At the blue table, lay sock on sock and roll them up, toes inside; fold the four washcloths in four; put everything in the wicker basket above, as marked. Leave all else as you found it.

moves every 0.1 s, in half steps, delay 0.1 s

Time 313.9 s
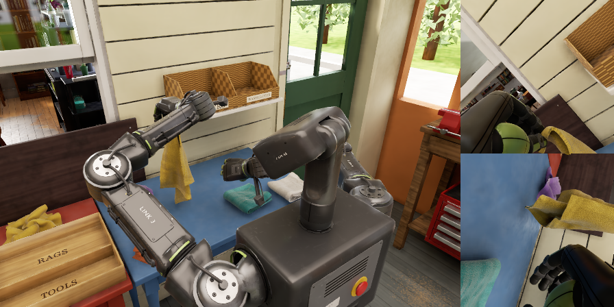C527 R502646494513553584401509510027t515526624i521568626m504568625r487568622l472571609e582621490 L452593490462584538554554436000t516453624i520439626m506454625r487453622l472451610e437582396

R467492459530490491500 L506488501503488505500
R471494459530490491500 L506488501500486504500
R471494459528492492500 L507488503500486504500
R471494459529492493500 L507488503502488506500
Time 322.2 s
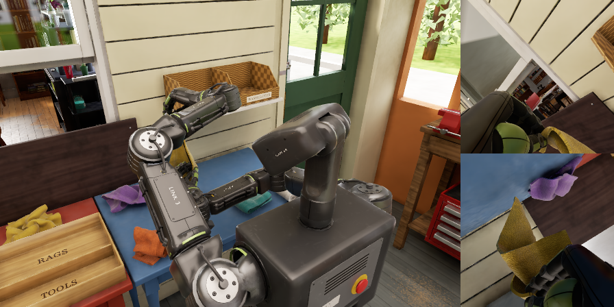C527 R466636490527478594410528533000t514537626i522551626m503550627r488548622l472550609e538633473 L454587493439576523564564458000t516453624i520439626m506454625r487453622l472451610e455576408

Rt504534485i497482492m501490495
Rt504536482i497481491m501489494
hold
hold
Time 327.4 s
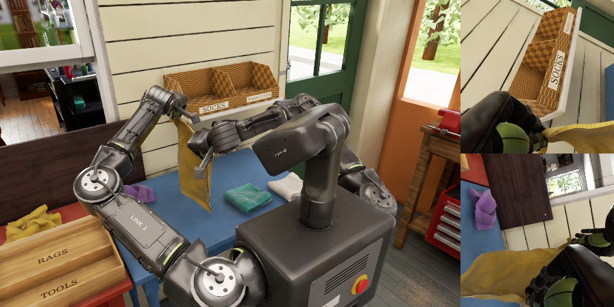C527 R481610467516579559418478552000t515542625i521550625m505550626r488547622l472549609e553579472 L454595504474581553457540419000t516453624i520439626m506454625r487453622l472451610e430591394

R507472496488502522500e537474498 L500514504502528506500
R505474497487502520500e533480500 L500514504502526506500
R505478497489502516500 L502512506500524507500
R505480497491500515500 L503510505500522507500
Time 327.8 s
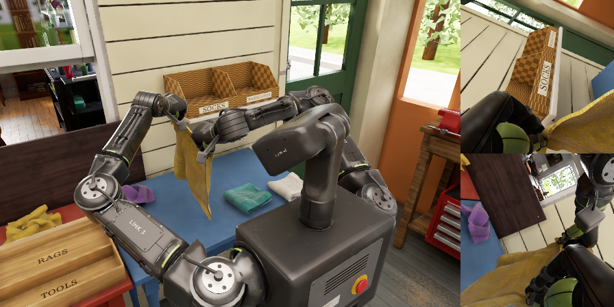C527 R481605466504586550423470557000t515542625i521550625m505550626r488547622l472549609e561573472 L454598506483579558438537431000t516452624i520439626m506454625r487453622l472451610e429598396

R506482498492500514500 L502510503499520506500
R504484500494502513500 L501506502500516504500
R502486499495502510500 L501506502502512503500
R502490499495500508500 L503504501501510502500
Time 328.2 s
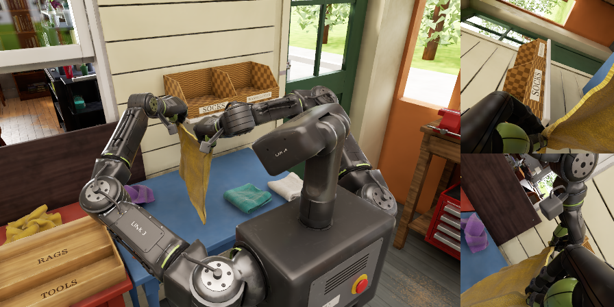C527 R482602466496589546426466559000t515542625i521550625m505550626r488547622l472549609e564574473 L454600507487579560429535439000t516452624i520439626m506454625r487453622l472451610e430601398

R503492498 L502502499499506503500
R503494498499500503500 L502500499499504503500
hold
hold
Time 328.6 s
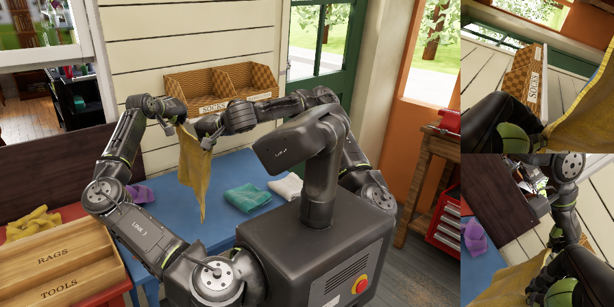C527 R482601466494589544427465559000t515542625i521550625m505550626r488547622l472549609e565574474 L454601507489579561426534442000t516452624i520439626m506454625r487453622l472451610e430602399

hold
hold
hold
hold
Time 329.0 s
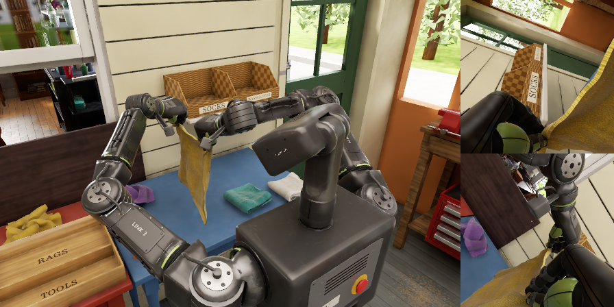C527 R482601466494589544427465559000t515542625i521550625m505550626r488547622l472549609e565574474 L454601507489579561426534442000t516452624i520439626m506454625r487453622l472451610e430602399

hold
hold
hold
hold
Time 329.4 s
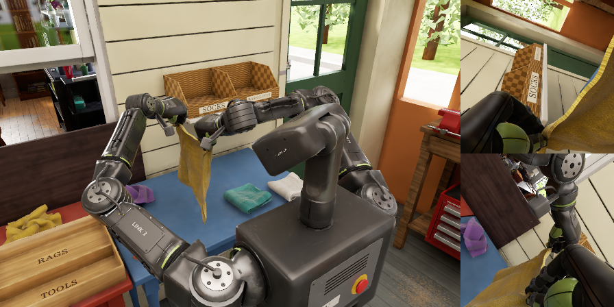C527 R482601466494589545427465559000t515542625i521550625m505550626r488547622l472549609e565574474 L454601507489579561426534442000t516452624i520439626m506454625r487453622l472451610e430602399

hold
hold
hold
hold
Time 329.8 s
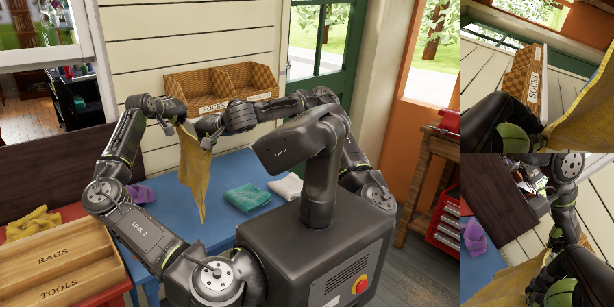C527 R482601466494589545427465559000t515542625i521550625m505550626r488547622l472549609e565574474 L454601507489579561426534442000t516452624i520439626m506454625r487453622l472451610e430602399

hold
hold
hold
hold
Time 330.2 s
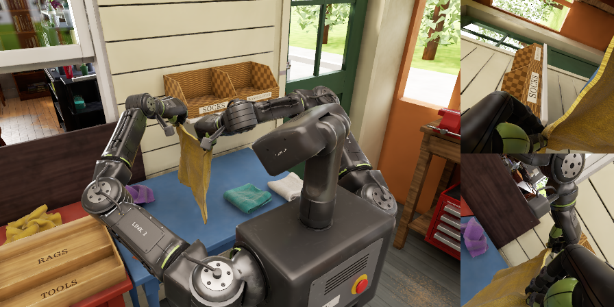C527 R482601466494589545427465559000t515542625i521550625m505550626r488547622l472549609e565574474 L454601507489579561426534442000t516452624i520439626m506454625r487453622l472451610e430602399

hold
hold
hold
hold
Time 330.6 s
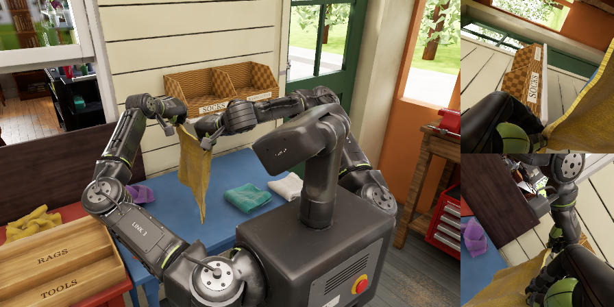C527 R482601466494589545427465559000t515542625i521550625m505550626r488547622l472549609e565574474 L454601507489579561426534442000t516452624i520439626m506454625r487453622l472451610e430602399

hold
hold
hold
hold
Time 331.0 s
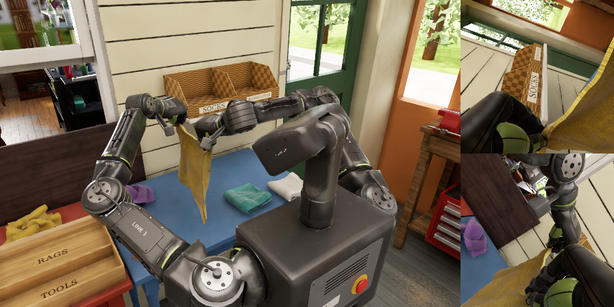C527 R482601466494589545427465559000t515542625i521550625m505550626r488547622l472549609e565574474 L454601507489579561426534442000t516452624i520439626m506454625r487453622l472451610e430602399

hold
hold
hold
R507500500 L506500501
R511502502498500501500 L512504504
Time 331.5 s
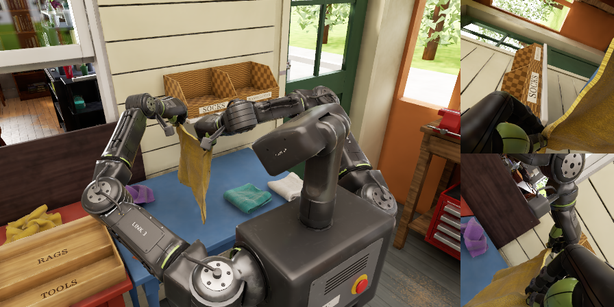C527 R482601466494589545427465559000t515542625i521550625m505550626r488547622l472549609e565574474 L454601508489579561426534442000t516452624i520439626m506454625r487453622l472451610e430602399

R519506504499498503500 L519508507498502501500
R525508505499498503500 L523510509498504501500
R528512506498498504500 L524514511499504503500
R527516504498496504500 L524518511499504503500
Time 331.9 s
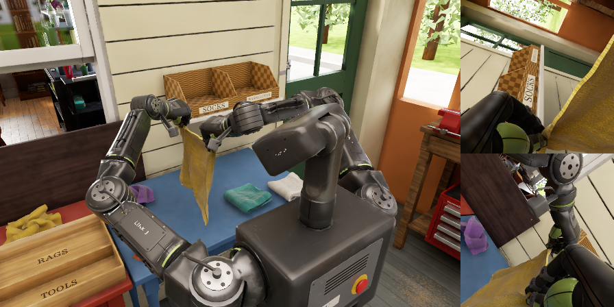C527 R486603467491590543427464558000t515542625i521549625m505550626r488547622l472549609e570577477 L458604510490579560424533443000t516452624i520439626m506454625r487453622l472451610e432603402

R524520504499494506500 L521522508498504504500
R516522499499494506500 L515524505498504504500
R502526492498498504500 L500526496497504502500e497506499
R486528483498498504500e487506501 L486528485495504503500
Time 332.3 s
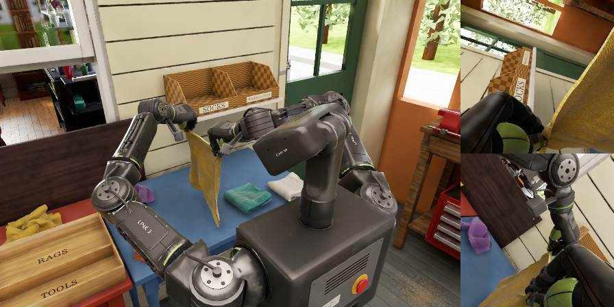C527 R489608468487590542426463556000t515542625i521549625m505550626r488547622l472549609e575580480 L462609511490580559422530445000t516452624i520439626m506454625r487453622l472451610e433605403

R472528475 L472526478496504505500
R466528469499498503500 L467528474494502506500
R466530472498498504500 L465528475493502504500
R469530474498498504500 L469530477493502504500
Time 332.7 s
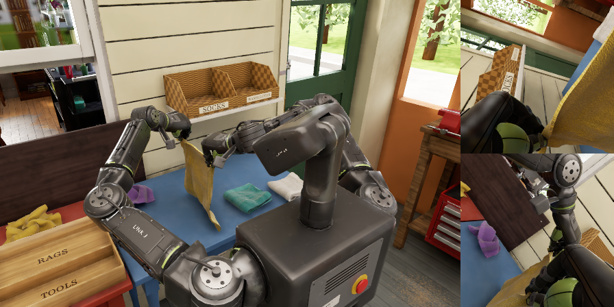C527 R483614463484590541426462556000t515542625i521549625m505550626r488547622l472549609e569581479 L455615507488582556420525445000t516452624i520439626m506454625r487453622l472451610e430607400

R472530478498498504500 L473530479493502504500
R474532478498498504500 L475530480493502504500
R475532480498498504500 L474530481493502504500
R475532480498496504500 L474530481493502504500
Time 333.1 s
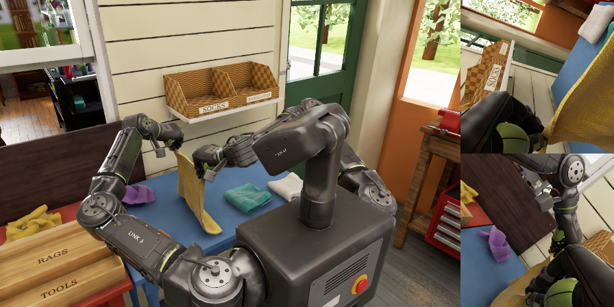C527 R476622458481590539426461555000t515542625i521549625m505550626r488547622l472549609e560584478 L448623502486584552419520446000t516452624i520439626m506454625r487453622l472451610e427610397

R475534480496496505500 L474532481493502504500
R475534480496498505500e471516495 L477532482493502504500
R474532481499498506500 L475530483492502505500
R474532481499496506500 L475530483492500505500
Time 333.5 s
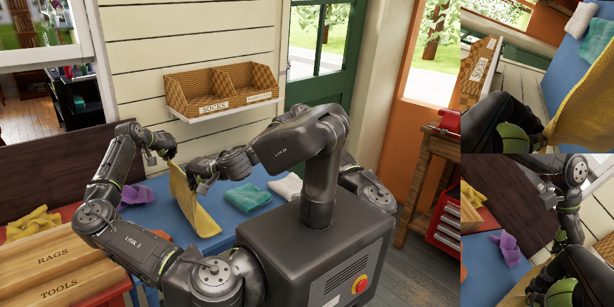C527 R469630453477590536427460555000t515542625i521549625m505550626r488547622l472549609e552589477 L441631498484587547417514446000t516452624i520439626m506454625r487453622l472451610e424614393

R475532480 L477532482493500504500
R475532480497498502500 L475530483493500504500
R474532481498498504500 L474528481492500505500e495502492
R474530481498496504500 L475530480492500505500e494500490
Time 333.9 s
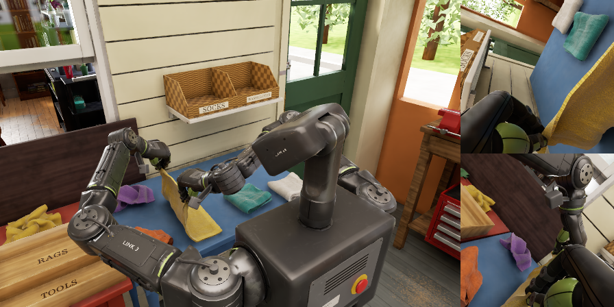C527 R464637449475591534426459554000t515542625i521549625m505550626r488547622l472549609e546593476 L436637494482588543417509445000t516452624i520439626m506454625r487453622l472451610e423616391

R477530482498496504500 L477528482493500504500
R478528483498498504500 L479526485493500504500
R480524484 L481524486493500504500
R482518487499498503500 L485520488495500503500
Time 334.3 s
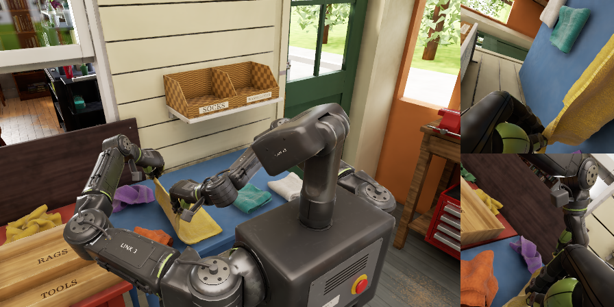C527 R458644445473591533426459553000t515542625i521549625m505550626r488547622l472549609e541598474 L430644491479590538416504445000t516452624i520439626m506454625r487453622l472451610e422616389

R489516490499498503500e488508493 L486514490497500502500
R492512491 L490510492497500502500
R493506493 L494506494497500502500
R496504498498498501500 L498504497
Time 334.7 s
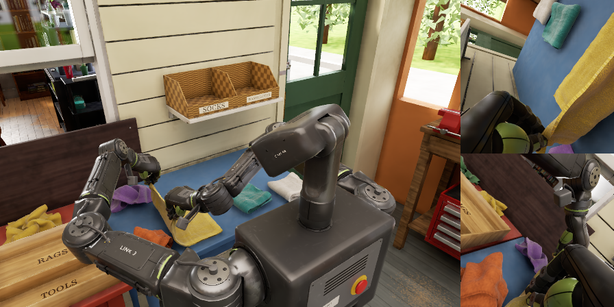C527 R454648443471590532426458553000t515542625i521549625m505550626r488547622l472549609e537600472 L427648488477591536416501445000t516452624i520439626m506454625r487453622l472451610e421618388

hold
L502498499
R503498498
hold
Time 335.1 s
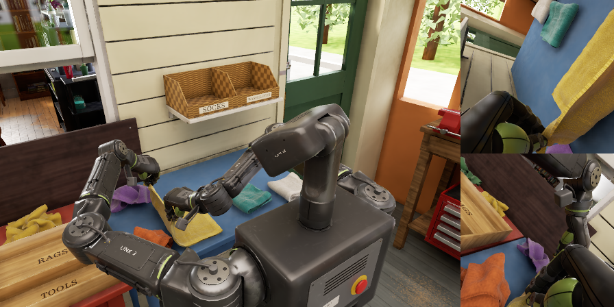C527 R454648443471590531426458552000t515542625i521549625m505550626r488547622l472549609e537601472 L427648488477591535416500445000t516452624i520439626m506454625r487453622l472451610e421618388

hold
hold
L504498500
hold
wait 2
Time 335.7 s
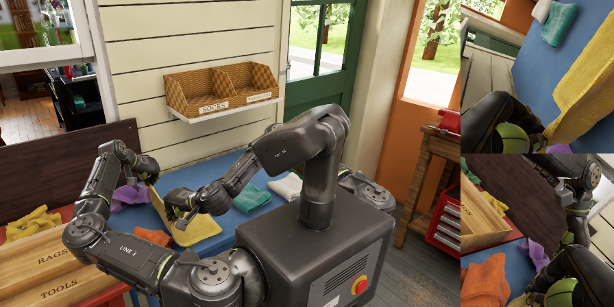C527 R454648443471590531426458552000t515542625i521549625m505550626r488547622l472549609e537601472 L427648488477591535416500445000t516452624i520439626m506454625r487453622l472451610e421618388

hold
R507498503 L508498502499500503500
R513500506498500501500 L513498506498500504500
R520502509497498502500 L522500512494502506500
R526506514496494500500 L527504516494502509500
R533510519496494500500 L535508521491500513500
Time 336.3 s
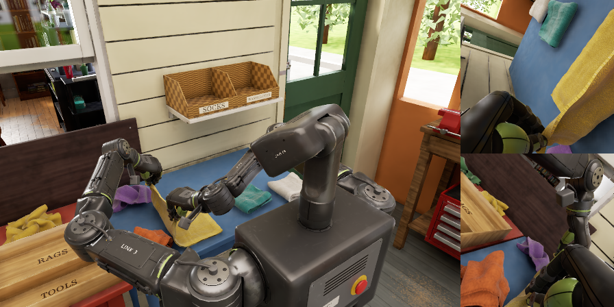C527 R456649444470591530426458552000t515542625i521549625m505550626r488547622l472549609e539602474 L429649490475591534416497446000t516452624i520439626m506454625r487453622l472451610e422617390

R537512521496494500500 L540510522490500514500
R537514521496492500500e549506528 L541514524488500515500
R537516521493492500500e549508525 L538516523488500515500
R536516520493494500500e548514524 L538518523488500515500
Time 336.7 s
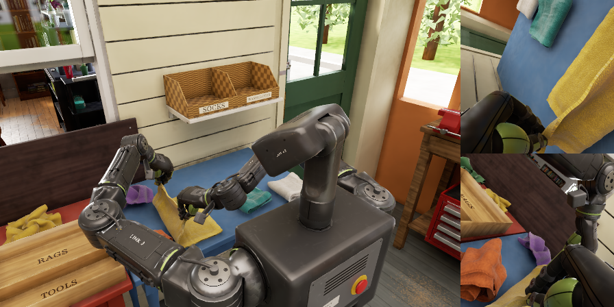C527 R464652449469592525423460549000t515542625i521549625m505550626r488547622l472549609e551604481 L437652495465590526417483447000t516452624i520439626m506454625r487453622l472451610e429614400

R536520520494494499500e550514523 L537520521488498515500
R536524520497494499500 L537524521488498515500
R533526519497494499500 L537524521488500515500
R531528518496494498500 L535526521488500515500e547494541
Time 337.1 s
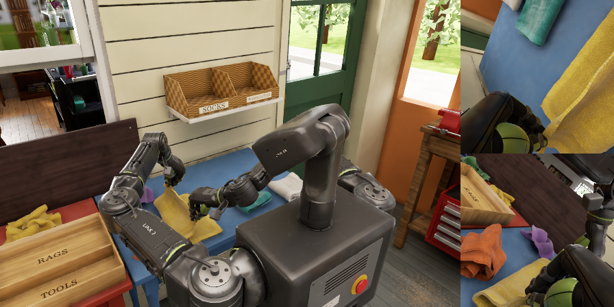C527 R471658454468593520420462547000t515542625i521549625m505550626r488547622l472549609e562608486 L444658500455588517420469448000t516452624i520439626m506454625r487453622l472451610e438613409

R531528518496494498500 L532528520489500516500
R531528518497496499500 L531528518489500516500
R529528515497496499500 L531530516491500515500
R522524512499496498500 L525524513492500514500
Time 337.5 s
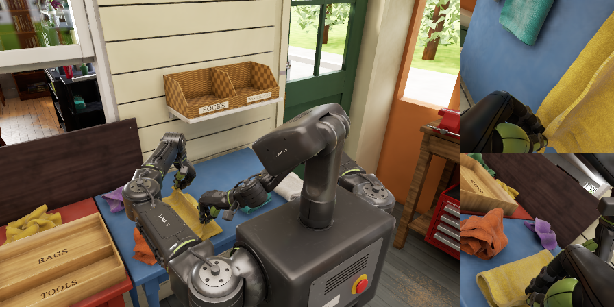C527 R478664458469594517418465545000t515542625i521549625m505550626r488547622l472549609e571612489 L451664504445583509425455452000t516452624i520439626m506454625r487453622l472451610e448613418

R518522510e525506505 L518520510493500512500
R513516506500498500500 L512514507495500508500
R508508502 L508508502498500504500
L504502500499500503500
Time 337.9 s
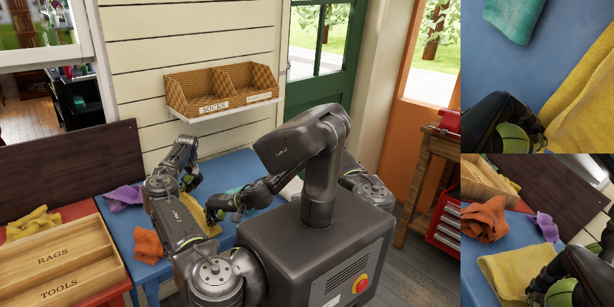C527 R481669460469594516417465544000t515542625i521549625m505550626r488547622l472549609e575613489 L454668506439579506428448454000t516453624i520439626m506454625r487453622l472451610e455614421

R501500497
hold
hold
hold
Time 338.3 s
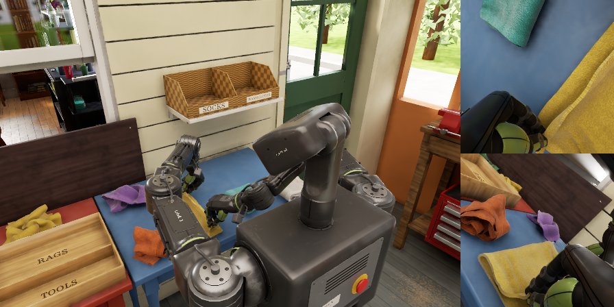C527 R482669461469594516417465543000t515542625i521549625m505550626r488547622l472549609e575614489 L454669507438578505429447454000t516453624i520439626m506454625r487453622l472451610e456615422

hold
R499498498 L498498497
L497498495
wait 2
L501498497
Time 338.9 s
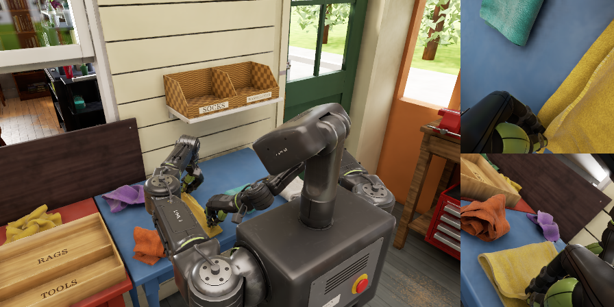C527 R481669461469594516417465543000t515542625i521549625m505550626r488547622l472549609e575614489 L454669506438578505429447454000t516453624i520439626m506454625r487453622l472451610e455615422

hold
L501500497
R503502501 L504504500498500501500
R507508503 L506508501497500502500
R512512504 L508512502496498505500
R513514506502498499500 L509514504497498507500
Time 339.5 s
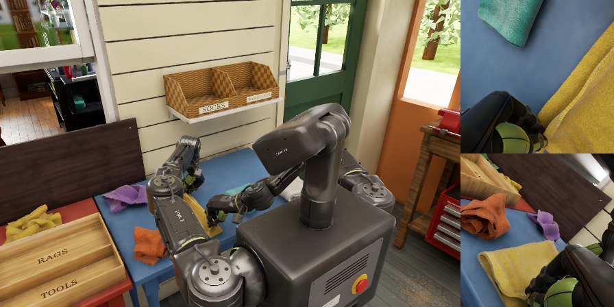C527 R482670461469594516417465543000t515542625i521549625m505550626r488547622l472549609e576615489 L455670507438578504429446455000t516453624i520439626m506454625r487453622l472451610e457615423

R513514506 L509514504498500504500
R510512505 L508512502498500504500
R509508504 L506510501498500504500
R506504501 L504506500
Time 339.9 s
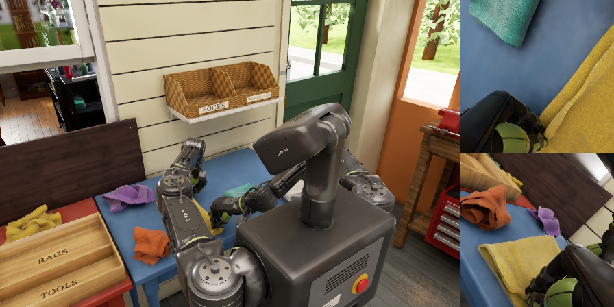C527 R485674463469594516416465543000t514542625i521549625m505550626r488547622l472549609e580617490 L457674508435576502432442456000t516453624i520439626m506455625r487453622l472451610e464618426

R502502499 Lm499507496
R499500498499500498500
hold
hold
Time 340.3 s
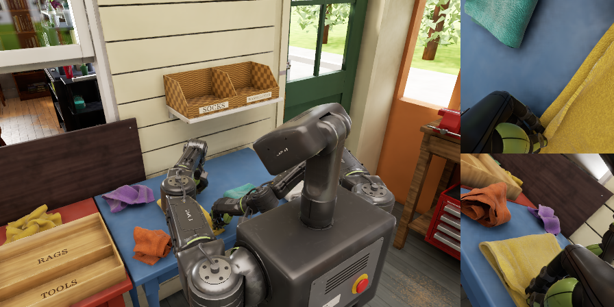C527 R486675463470594516416466543000t514542625i521549625m505550626r488547622l472549609e580617490 L457674508434575502432441456000t516452624i519439626m504458623r487453622l472451610e464618426

R501498497
Rt504528486i498485493m500491495r499502500l500501500 Lt502476487i501517493m501500499r500498500l500499500
R502496496t502511494i499498498m499501497r499510501l499508501 L501496497t501493496i501508497m500491502r500493500l499493500
R502496496501502502500t501490500i500512500m499509498r500514500l499515501 Lt499514500i501498499m498478504r500483500l498481501
R505496497501504502500t501483501i500516500m500514500r500515500l500515500 L502494499t498519501i500494500m499479504r499479502l500485500
